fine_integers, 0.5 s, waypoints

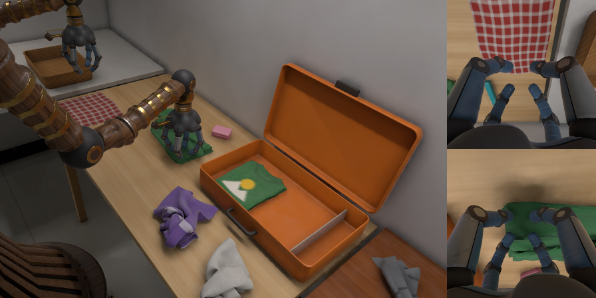R 663 -57 35, -1 -1 -100, 73 68 -1, 48, tips 0 -34 179, 33 0 179, 0 34 179, -33 0 179. L 506 464 190, 0 0 -100, -72 70 0, 50, tips 0 35 179, 35 0 179, 0 -34 179, -34 0 179. Base. Camera 101 -931 850, 52 59 -61, 79 -61 8
66319,-5718,3534,-12513,-28780,120,4801,0,-3408,17881,3305,0,17888,2,3353,17912,-3320,-12,17895,50598,46426,18988,12235,-28924,-57,4958,0,3485,17908,3488,28,17926,-27,-3433,17870,-3449,-6,17909,0,0,0

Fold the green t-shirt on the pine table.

66319,-5718,2334,-12531,-28803,70,4827,0,-3358,17853,3348,0,17905,2,3403,17930,-3369,-12,17913,50574,46421,18986,12260,-29020,13,4979,0,3443,17907,3444,30,17922,-25,-3425,17949,-3416,-6,17906,1,-36,-6
